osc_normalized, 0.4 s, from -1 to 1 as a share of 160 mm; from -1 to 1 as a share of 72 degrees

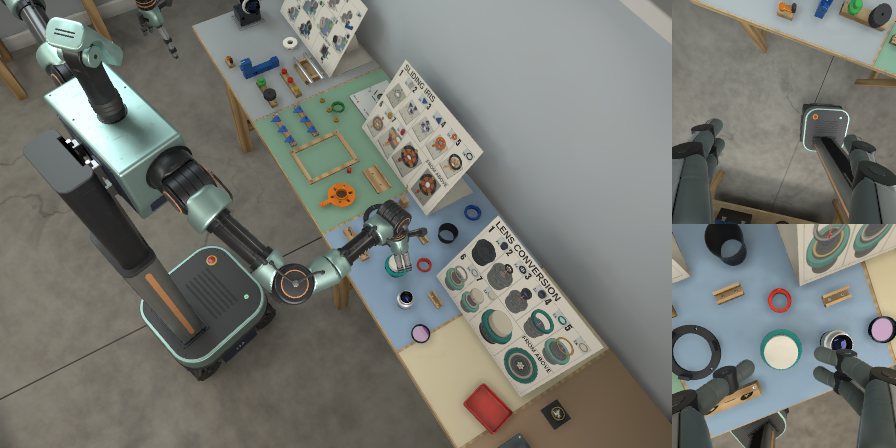R 450 -607 124, 14 -14 -98, -56 -83 4, 61, tips 0 -39 139, 12 39 140, -12 38 140. L 394 422 275, 0 0 -100, 0 -100 0, 126, tips 0 75 145, 12 -74 147, -12 -74 147. Base. Camera -152 -916 1535, 34 32 -88, 71 -70 1

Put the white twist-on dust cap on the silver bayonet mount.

[0.001, 0.002, 0.014, -0.004, -0.005, 0.001, 0.03, 0.000, 0.000, 0.000, 0.000, 0.000, 0.000, 0.000, 0.000, 0.000, 0.003, 0.001, -0.001, 0.000, 0.000, 0.000, -1.00, 0.000, 0.000, 0.000, 0.000, 0.000, 0.000, 0.000, 0.000, 0.000, 0.000, 0.000, 0.000]
